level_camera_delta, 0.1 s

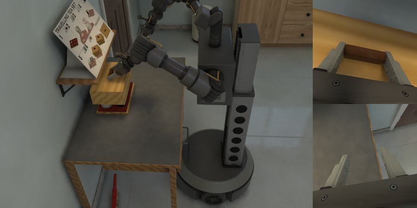R -174 1157 1898, -53 85 6, 10 0 99, 57. L -330 1111 1466, -81 58 8, 9 0 100, 70. Base. Camera 2083, -4 68 73, 100 6 0

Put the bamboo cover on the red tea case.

R500500500 L502499516500500500490 B500500500
